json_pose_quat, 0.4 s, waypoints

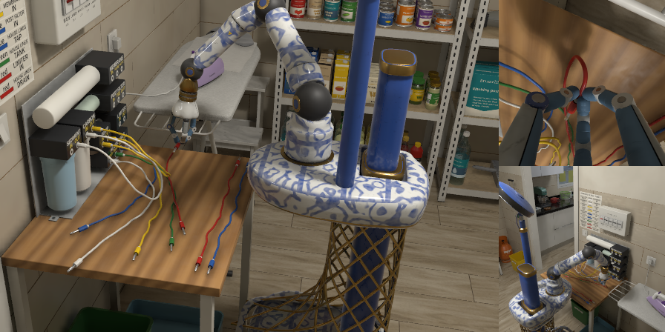R 498 -165 79, 12 11 -99, -98 15 -10, 3, tips 0 -13 146, 8 5 145, -3 5 142. Base. Camera -39 1747 1075, 14 -87 -48, -98 -18 4
{"arm": {"position": [0.498, -0.165, 0.079], "rotation": [0.082, -0.651, 0.754, 0.003], "gripper": 0.003, "thumb": [0.000, -0.013, 0.146], "index": [0.008, 0.005, 0.145], "middle": [-0.003, 0.005, 0.142]}, "base": [0.000, 0.000, 0.000]}

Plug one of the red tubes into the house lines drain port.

{"arm": {"position": [0.511, -0.168, 0.078], "rotation": [0.077, -0.531, 0.844, 0.000], "gripper": 0.001, "thumb": [0.000, -0.003, 0.141], "index": [-0.002, -0.001, 0.139], "middle": [0.001, 0.000, 0.140]}}
